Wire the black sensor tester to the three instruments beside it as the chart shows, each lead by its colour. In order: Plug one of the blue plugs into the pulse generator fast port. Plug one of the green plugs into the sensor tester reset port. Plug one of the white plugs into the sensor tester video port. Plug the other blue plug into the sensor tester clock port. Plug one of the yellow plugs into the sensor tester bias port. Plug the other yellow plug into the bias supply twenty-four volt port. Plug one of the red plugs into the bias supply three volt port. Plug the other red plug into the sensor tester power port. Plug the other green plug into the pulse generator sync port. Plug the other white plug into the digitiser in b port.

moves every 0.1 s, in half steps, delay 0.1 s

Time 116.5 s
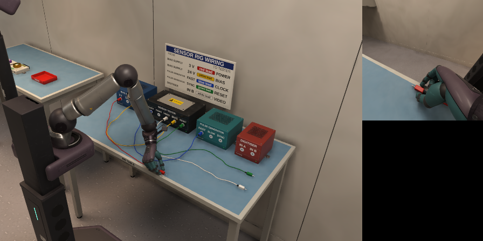C532 R481767557551582475457500410008t515530624i515563625m506543574r490540566l478539559e444646566

Rt500503500i501495500
Rt500504500i501495500
Rt500499500i500498500
Rt501506498i501494497r500501499
Rt501512496i502488495m500500497r500500497l501501498
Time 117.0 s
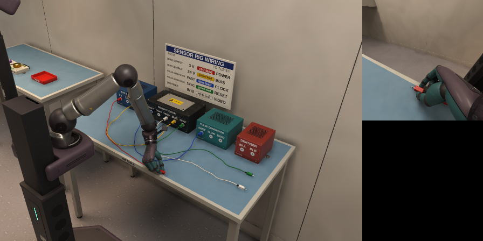C532 R481767557551582475457500410003t515533624i516558626m506543574r490540566l478539559e444646566

Rt502518494i503484494
Rt501511497i501490497m500500497r500500497l501501497
R499488501t501506498i500495498m500500497r500500497
R499470501500498500500m500500497r500500497l500500498
R496446513500492500500i501494498m500500497r500500497l500500498
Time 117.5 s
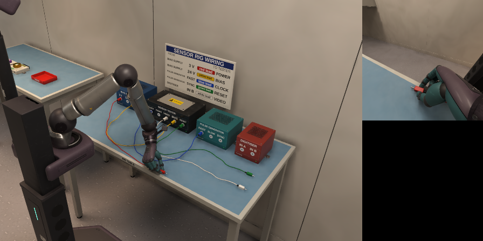C532 R481766557551582475457500410002t515534624i516557625m506544570r490540562l479540556e443646566

R490426527499482499500m500500497r500500497l500500498
R483424545500472500500
R479434561500462500500t502506499m500500497r499501498l500501498
R478452571500458500500
R477468575500456500500
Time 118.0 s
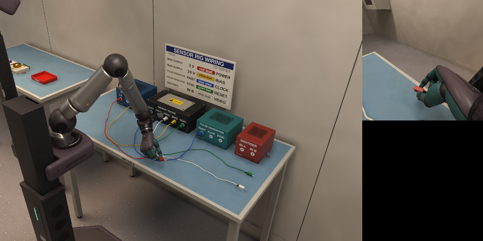C532 R479752566555582485474500404002t515533624i516557625m506544566r490540558l479540553e434635566

R475478579501456499500m500501498r500502499l500501499
R474484584501454499500
R472486591500454500500
R472490596500454500500e486494526
R471492601500456500500e490498527
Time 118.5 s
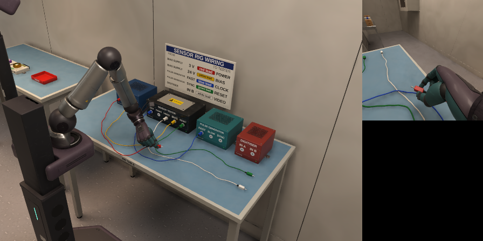C532 R474748583557582502504500400003t515533624i516557625m506545564r490542557l478542552e427630571

R470494605500456500500e492502528
R468496612500454500500
R468498615500454500500
R468498618501456499500
R468500618501456499500
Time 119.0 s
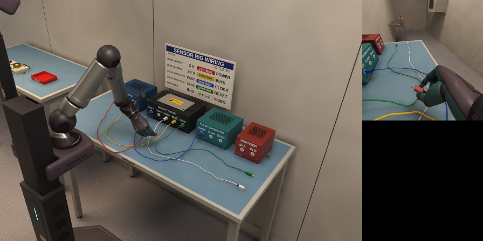C532 R467747610552582522540499408003t515533624i516557625m506545563r490542557l478542552e425630578

R468500620503456500500
R470502619501458501500
R470506619500458500500
R473508619500458500500
R480514618500458500500
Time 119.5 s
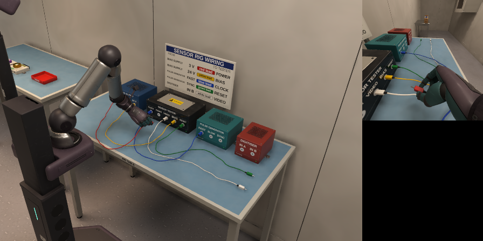C532 R461747634543582537565500424003t515533624i516557625m506545563r490542557l478542552e424634587

R490522610499460501500t501507498i501493498e517536537
R504530596499466501500t501509497i501491497r500501499l500500499
R520536576499476501500t501511497i501490497
R530532558500486500500t501512496i502488496
R533522544t502514496i503486495
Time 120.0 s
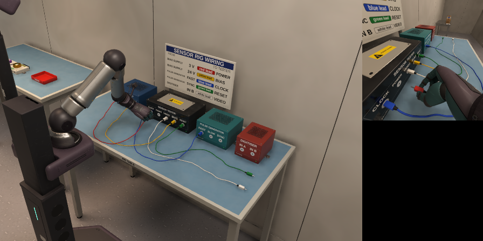C532 R460754659531583546583500445002t515534624i516557625m506545563r490543556l478542551e427642596

R524512530501496501500t502515495i503485494m500500499
R513504515t502510497i502490496
Rt502505499i500494498
hold
Rm500500501
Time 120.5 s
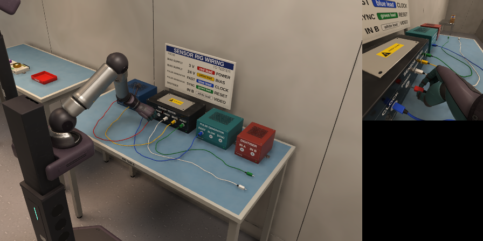C532 R464756665529583547585500447002t515534624i517558625m506545563r490543556l478542551e429646598

Rt501506498
hold
hold
R501498496
hold
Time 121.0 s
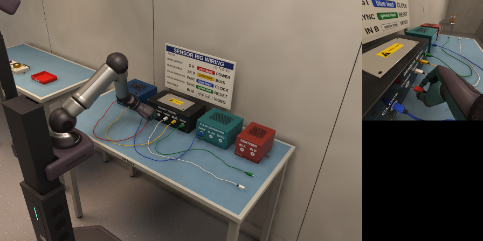C532 R464756665529583547585500447002t516534624i516558625m506545563r490543556l478542551e429646598

hold
hold
hold
R504498504500506500500
R509498508497508500500
R509498511499508501500
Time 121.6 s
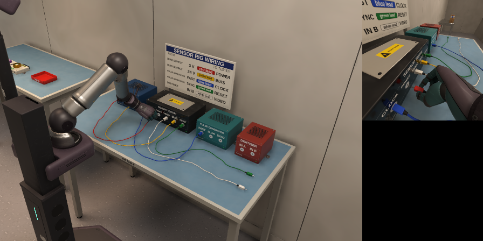C532 R465756665530583546584500446002t516534624i516558625m506545563r490543556l478542551e429646598

R509498511
R506498508
R506498508
hold
hold
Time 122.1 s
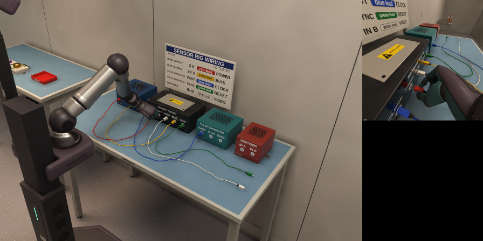C532 R466756667531584545582500443002t516534624i516558625m506545563r490543556l478542551e430648600

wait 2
R503498503500494500500t501510497i501489496m500500501r500499501l501500501
R504498507500488500500t502515495i502485494
R506498508500484500500i503484494m500500499l501500500
R504498510500482500500t502516495i503484494m500500499r499501499
R504498513t502519493i503480492l500500499
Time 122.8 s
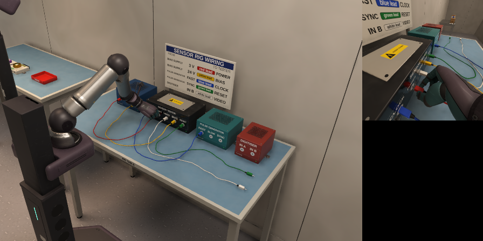C532 R467756668528584546585500448002t516534624i516557625m507545564r490542557l478542552e430648599

R504500516t502523491i504477489
R503500517t503526489i506473487
R504500518t504528487i507470484
R503498520t504531485i507467482
R503498520t505533484i508465480
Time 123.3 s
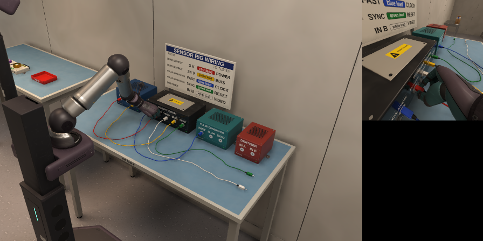C532 R468756670526584547588500452000t515536623i516558625m507545563r489543556l478542551e430648599

R502498518t505532484
Rt505533483
hold
hold
R500500511
R499500504
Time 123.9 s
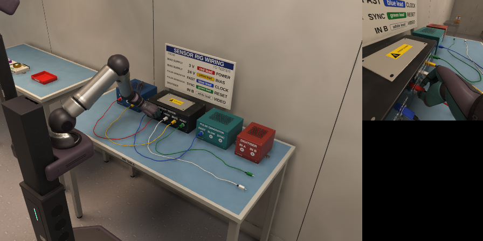C532 R468756671526584547587500451000t514537623i516558625m507545563r489543556l478542551e430649600

R499500499
R499500496
R499498496
R497498497
hold
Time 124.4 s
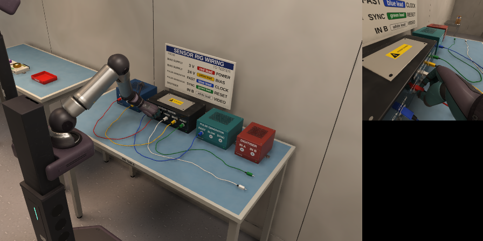C532 R468756670526584547588500452000t516536623i516558625m507545563r489543556l478542551e430648599

hold
Rt501518493i503481492
R500498500t499500500i500499500
Rt500498500i500502500
R500496497t500496500i500504500
R498478484500502500500t500493500i499507499m500500502r500499502l500499501
R498456467500506500500t500493500i500508499m500500504r500500504l501497503
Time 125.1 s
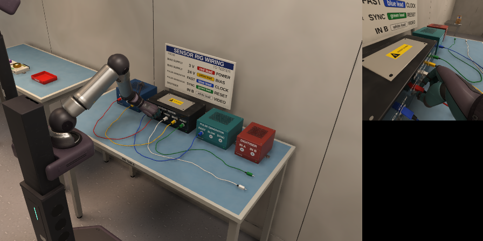C532 R468756670526584548588500452005t516533624i516561626m507545563r489543556l478542551e430648599

R508440438500518500500t500495501i500505500m500499504r500499504l501498505
R522440415500528500500m500499507r501497504
R539454401500538500500i500499501m500500504r501498504l500500502
R550468398500544500500m500501504r500499504l500500502e503478460
R556482401500548500500m500500502r500501503
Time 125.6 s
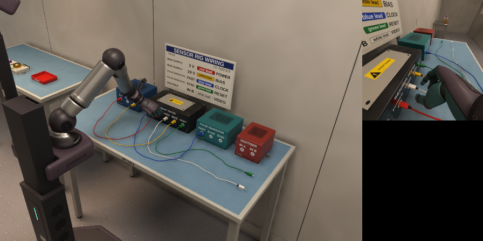C532 R471745657532584544580500440014t515527624i516568625m507544570r490540562l478539556e427638591

R559488403500548500500m500500502r500500502
R560492405501548499500m500500502r500500502l501500502
R561492403500548497500
R561492403501548496500
R560492405500548497500m499499501l500500501
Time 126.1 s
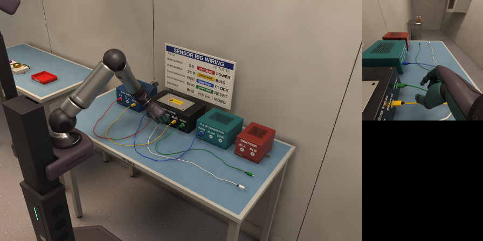C532 R485743636546583530554500416014t515527625i516567626m507544573r490540566l479539558e429637584

R560492405501548496500
R559492406500548497500
R560492405501548496500
R562492406501548496500
R562494406501548496500
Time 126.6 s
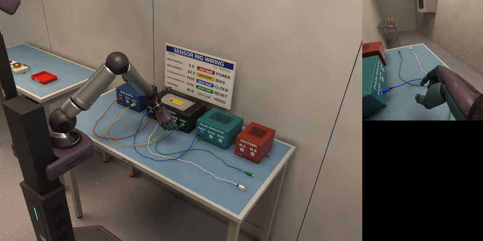C532 R500741612557582510517500402013t515527625i516566626m506543574r490541566l479539559e433638580

R562492406499548496500
R560492408499546496500
R560492408499546496500e535534479
R557492410499544496500
R555494416499542496500
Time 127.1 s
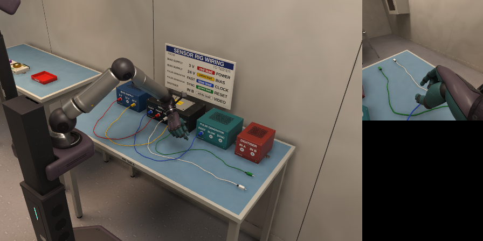C532 R513739592559580489482500402013t515527625i516566626m506543574r490541566l479539559e439643576

R548494426500538497500
R539494440500530497500
R524496462500520497500
hold
hold
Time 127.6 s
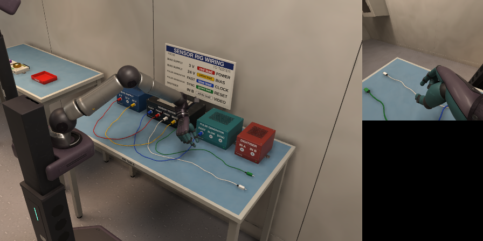C532 R522739578556579475460500409013t515527625i516566626m506543574r490541566l479539559e445650572

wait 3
R497498500
hold
hold
R497498500 B501497500
B504487500
B509474500
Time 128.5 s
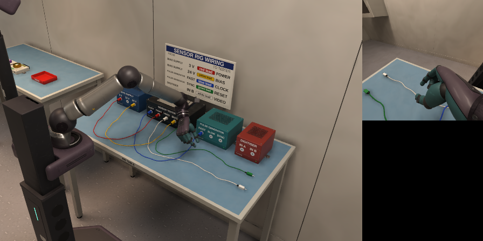C532 R522738578556579475459500409013t515527625i516566626m506543574r490541566l479539559e445651572

B515461500
B519451500
B521444500
B521442501
B521443501
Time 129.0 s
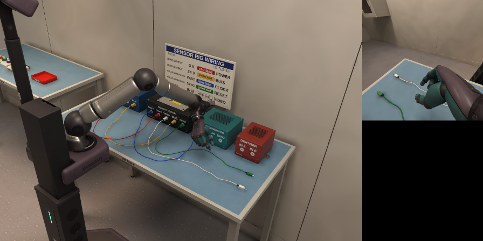C532 R544739572556579475459500409013t515527625i516566626m506543574r490541566l479539559e467651566

B520447500
B517454500
B513464500
B508477500
hold
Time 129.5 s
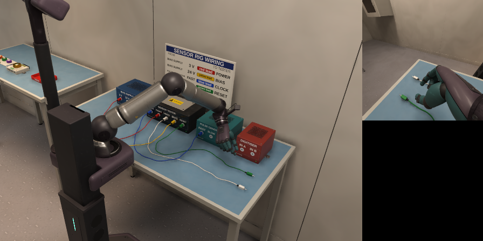C532 R569739564556579475459500409013t515527625i516566626m506543574r490541566l479539559e493650558

R493496501
hold
hold
hold
hold
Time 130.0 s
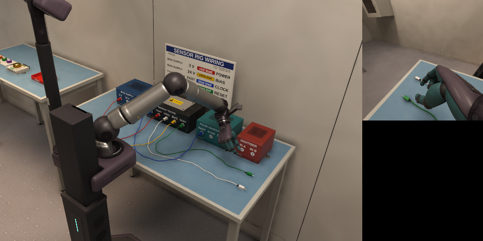C532 R572738563557579475459500409013t515527625i516566626m506543574r490541566l479539559e495650558

hold
hold
R503516497
R508534494
R517556491
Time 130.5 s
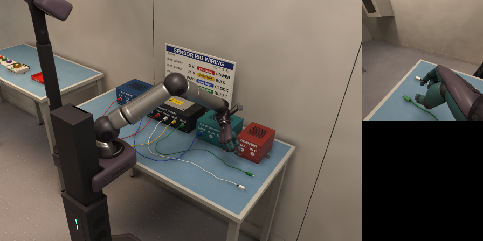C532 R573739563556579475459500409013t515527625i516566626m506543574r490541566l479539559e496651558

R520564491
R520564491501500501500
R517556491
R513546493
R510536493500498500500
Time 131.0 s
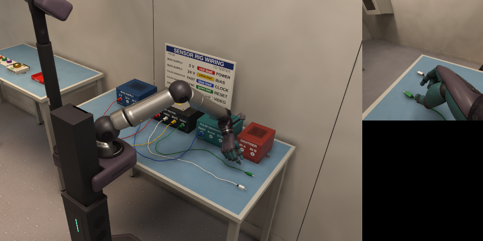C532 R577752561556579475459500409013t515527625i516566626m506543574r490541566l479539559e501660559

R506522497
hold
hold
hold
hold
hold
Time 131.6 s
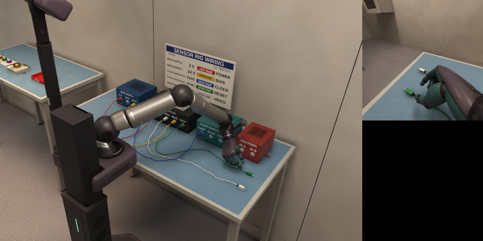C532 R579757561556579476460500408013t515527625i516566626m506543574r490541566l479539559e502664559

R516508493
R535520487
R545534483
R542542483
R530540487
R517532491
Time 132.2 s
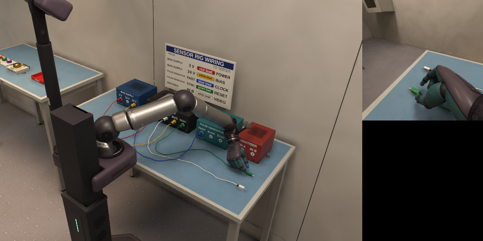C532 R585762558556579475459500409013t515527625i516566626m506543574r490541566l479539559e505672559

R506520497
hold
hold
Rt499500500
R499498499
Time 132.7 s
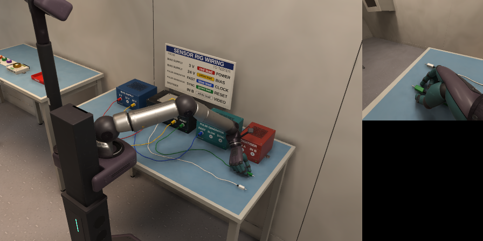C532 R588767558556579475460500408013t516527625i516566626m506543574r490541566l479539559e506677560

Rt499506500i500494500
hold
Ri500493500
Rt500505500i501493500
Rt500505500i501493500
Rt499501499i500496499
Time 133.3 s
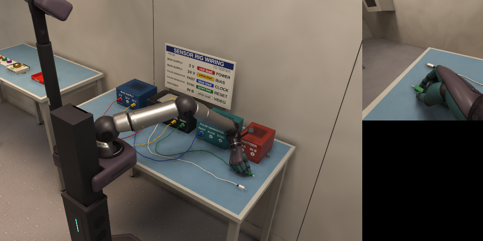C532 R588767557556579476460500408004t515532625i516559626m506543574r490541566l479539559e506677560

Rt500508497i501491496m500500499r500500499l500500499
Rt501514495i502486494m501500497r500500497l501500497
R497496500t501511497i502491497
R497478500500498500500t501509498i501493498m500500497r500500497
R493456501500494500500m500500497r500500497l501500498
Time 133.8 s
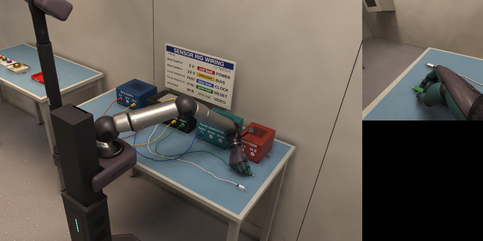C532 R588767557556579476460500408002t515533624i516557626m507543571r490540563l479539557e506677560

R484430504500486500500t501508498m500500497l500500498
R473418510500474500500m500500497r500500497l500500498
R462424513500464500500m500500497r500500497l500501498
R456440516500458500500t501509497i502490496m500500497l500501498
R452462517500454500500t501511497i502488496m500500497r500501497l500501498
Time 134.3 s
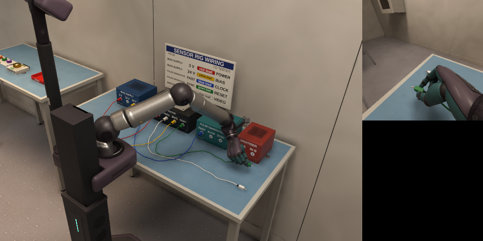C532 R584753560559579485475500403002t515534624i516557626m506544567r490540559l479540554e502661556

R452474520500454500500t502513496i502487495m500500497
R449482523500454500500t502511496i502489496l500501499
R448486524500454500500t502513496i502487495m500501498r499501499l500501499
R445488527500454500500t501507498i501493498
R444490531500454500500r499501499
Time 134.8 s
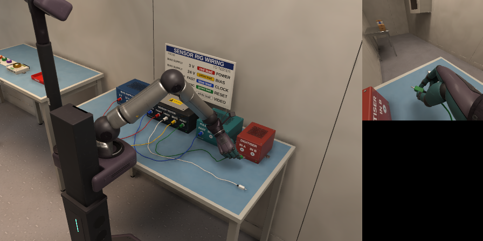C532 R575748565561579504507500400002t515534624i516557626m507544564r490541557l478541552e493645553

R442494536500452500500r500501499
R439496539500452500500i501492497
R438498540501452501500r500501500
R437498541501454501500
R438502543500454500500
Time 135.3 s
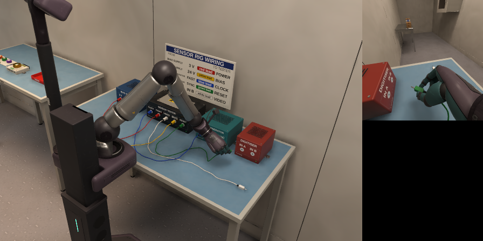C532 R561747575555579527544500410002t515533624i516557625m507545563r490543556l478541551e485635551

R438504546500454500500
R439506547500452500500
R444508548500452500500
R454516553500454500500
R468524555499458501500e521516487
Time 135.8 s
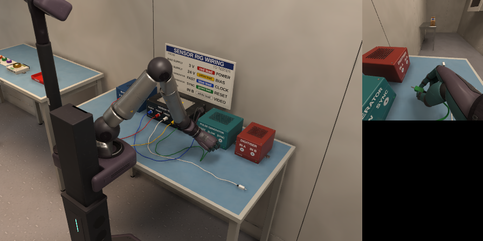C532 R548748586542579544573499431002t515533624i516557625m507545563r490543556l478541551e480631549

R495534557500468503500e534532497
R517538554499478501500
R530530549
R527520541t502508498m500500501
R517508525500498500500
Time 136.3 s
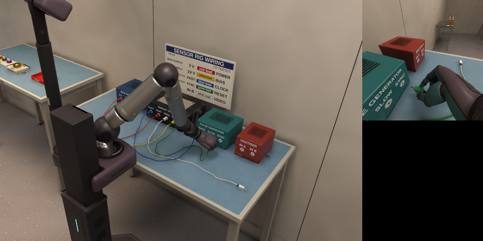C532 R548755598532580550584500446002t515533624i516557625m507545563r490543556l478541551e486637550

hold
hold
hold
R503498503
R507498507
R511498511
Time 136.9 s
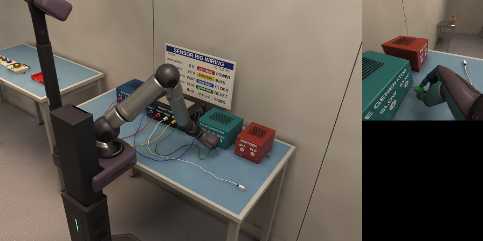C532 R550756600532580550585500447002t515534624i516557625m507545564r490543556l478541551e488639552

R511496511501500499500
R510496510
R506498508
R506498508
R504500507
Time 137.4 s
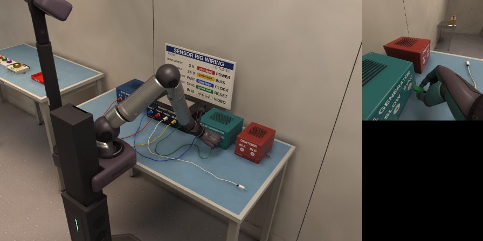C532 R553756603532580551585500447002t515534624i516557625m507545564r490543556l478541551e488640553

R503498506
hold
hold
hold
hold
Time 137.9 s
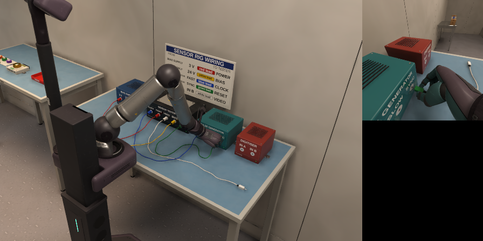C532 R553756604532580551585500447002t515534624i516557625m507545564r490543556l478541551e488640554

R500500503500496500500t503512496i502488496l500500501
R501500507500492500500t504517494i503484494
R503500511500490500500i503483493m500500499
R503498514500490500500t503518493i503481492l500500499
R503498517t504521492i504477490
R502498518t504525490i505474488r500500499
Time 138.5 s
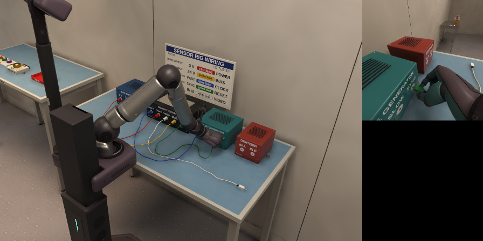C532 R554756605530580552587500450001t516535624i516557625m507545563r490543557l478541552e489640554

R503498520t504528488i506471486
R503498523t505531485i507468483
R503500525t506534483i508464480
R504500527
Ri508464480
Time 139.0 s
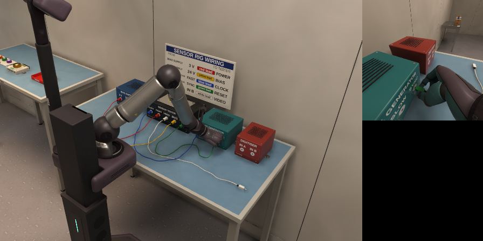C532 R555756606529580552587500452000t515536623i516558626m507545563r490543556l478541551e489641555

Rt506532484
R500498520t505533483i508463479
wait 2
R499498513
R499498507
R497500500
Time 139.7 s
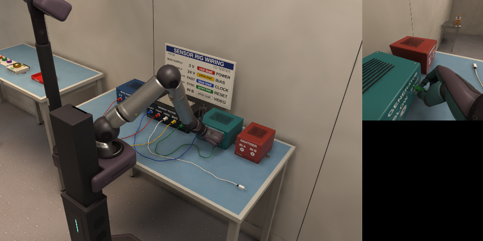C532 R555756607529580552587500451000t515537623i516558626m507545563r490543556l478541551e489641555

R497500497
R497500497
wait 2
Rt502526488i505472486
R499500501t501509497i502490497
Rt500499500i500501500
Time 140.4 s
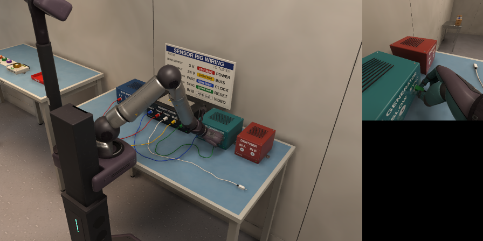C532 R555756607529580553588500452000t516536623i516558626m507545563r490543556l478541551e489641554

R499496499t500497500i499503500
R493478487500500500500t500496500i499505500
R488456469500506500500t500491500i499509499m500500502r500498504l501499504
R487442445500518500500t499493500i499507499m500499507r500499504l501499503
R488440429500532500500t499496501i499504500m500499505r500498507l501498506e452450486
